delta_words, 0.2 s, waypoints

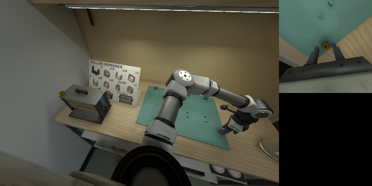R 513 562 231, 0 100 0, 74 1 68, 44. Base. Head 14 46. Camera 604, 0 72 69, 100 0 0

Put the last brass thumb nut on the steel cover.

R down 17 tipaway 0 B500500500
